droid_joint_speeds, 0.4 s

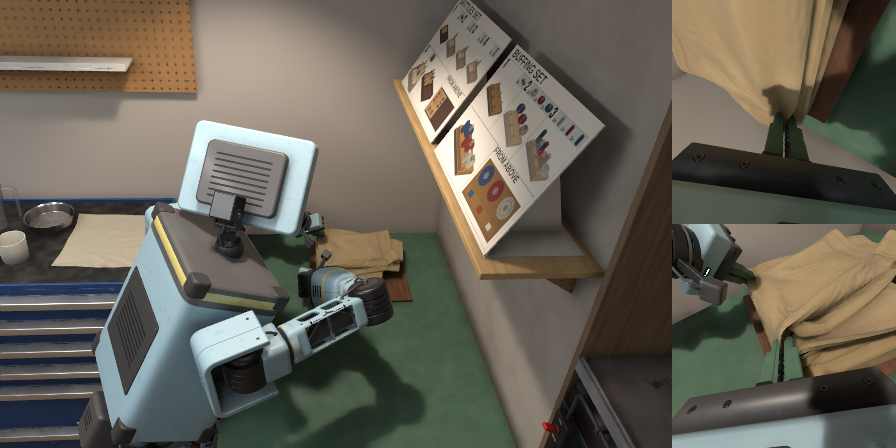R joints 125 -3 -117 102 -164 45 104, 482 202 60, 54 68 -50, 76 -65 -5, 4. L joints 112 70 -96 118 37 -68 -56, 569 402 62, 66 25 -71, -70 53 -47, 5. Torso joints 375. Base. Camera -190 -1099 1241, 40 73 -56, 89 -45 4

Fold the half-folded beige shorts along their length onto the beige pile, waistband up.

[-0.01, 0.02, 0.00, 0.00, -0.02, -0.03, 0.00, 0.86, 0.00, 0.00, 0.00, -0.01, 0.00, 0.01, 0.00, 0.84, 0.000, 0.000, 0.000, 0.000]
